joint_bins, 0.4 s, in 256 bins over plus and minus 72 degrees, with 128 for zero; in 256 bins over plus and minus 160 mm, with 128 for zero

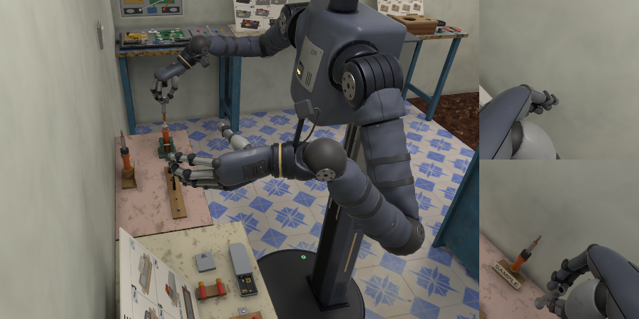R joints -4 59 -1 122 49 -53 17, 494 -327 260, 22 7 -97, 94 24 23, 5, tips 15 36 124, 24 56 125, 7 57 125, -10 42 56, -22 42 51. L joints -8 36 40 134 74 -58 82, 459 333 494, 55 -83 -5, -82 -55 16, 96, tips 15 12 123, 21 -106 124, 4 -106 125, -13 -107 122, -28 -104 102. Torso joints 841. Base. Camera 532 914 873, -20 -79 -58, -97 22 3

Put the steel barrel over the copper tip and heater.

121 132 139 123 134 129 125 0 128 128 128 128 128 128 128 128 128 128 128 128 128 128 128 128 128 128 128 128 128 128 255 128 128 128 128 128 128 128 128 128 128 128 128 128 128 128 128 128 128 128
